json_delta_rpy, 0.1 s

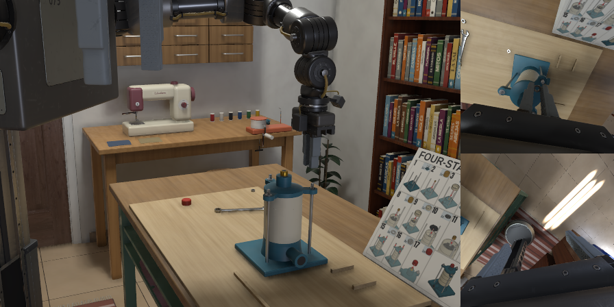R 426 -436 537, 0 0 -100, 0 -100 0, 110. L 554 280 254, 0 0 -100, 60 -80 0, 15. Base. Camera 622 -879 579, -21 94 -26, 98 22 0

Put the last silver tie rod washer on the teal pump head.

{"left": {"position": {"x": 1.7, "y": -2.1, "z": -3.2}, "rotation": {"roll": 0.1, "pitch": 0.0, "yaw": -0.2}, "grip": 0.12}}
